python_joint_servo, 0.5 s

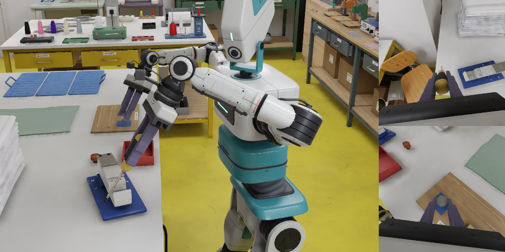R joints 74 102 -69 117 -78 61 -12, 430 -425 46, 49 24 -83, 44 -90 0, 32. L joints 149 64 -118 101 -80 83 34, 512 360 243, 55 0 -84, 0 -100 0, 29. Torso joints 396. Base. Camera 646 1449 791, -23 -89 -39, -97 26 -1
right.servo_j([1.297, 1.775, -1.200, 2.034, -1.360, 1.066, -0.208])
right.gripper.move(0.032)
left.servo_j([2.599, 1.113, -2.065, 1.770, -1.397, 1.451, 0.600])
left.gripper.move(0.029)
torso.move(0.396)
base.move(0.000, 0.000, 0.000)

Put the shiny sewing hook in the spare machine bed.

right.servo_j([1.366, 1.713, -1.020, 1.977, -1.306, 1.303, -0.162])
right.gripper.move(0.020)
left.gripper.move(0.010)
